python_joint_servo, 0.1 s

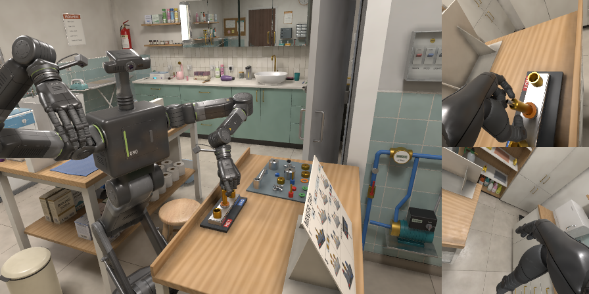R joints 139 65 -83 100 -82 106 -144, 368 -342 465, 0 0 -100, 100 0 0, 96, tips 15 -12 123, 21 106 124, 4 106 125, -13 107 122, -28 104 102. L joints 101 56 -110 130 56 -54 59, 401 146 91, -1 -1 -100, -89 46 1, 21, tips 16 -20 107, 18 -69 108, 6 -44 66, -11 -42 59, -22 -40 54. Torso joints 324. Base. Camera 1116 -592 703, -65 66 -37, 72 69 -4
right.servo_j([2.433, 1.133, -1.450, 1.737, -1.433, 1.850, -2.513])
right.gripper.move(0.096)
right.move_thumb(0.015, -0.012, 0.123)
right.move_index(0.021, 0.106, 0.124)
right.move_middle(0.004, 0.106, 0.125)
right.move_ring(-0.013, 0.107, 0.122)
right.move_little(-0.028, 0.104, 0.102)
left.servo_j([1.769, 0.986, -1.921, 2.268, 0.970, -0.941, 1.037])
left.gripper.move(0.021)
left.move_thumb(0.016, -0.020, 0.107)
left.move_index(0.018, -0.069, 0.108)
left.move_middle(0.006, -0.044, 0.066)
left.move_ring(-0.011, -0.042, 0.059)
left.move_little(-0.022, -0.040, 0.054)
torso.move(0.324)
base.move(0.000, 0.000, 0.000)

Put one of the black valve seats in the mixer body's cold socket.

left.servo_j([1.780, 0.989, -1.916, 2.269, 0.989, -0.945, 1.028])
left.gripper.move(0.031)
left.move_thumb(0.015, -0.016, 0.108)
left.move_index(0.016, -0.078, 0.108)
left.move_middle(0.006, -0.044, 0.072)
left.move_ring(-0.011, -0.042, 0.062)
left.move_little(-0.021, -0.039, 0.058)
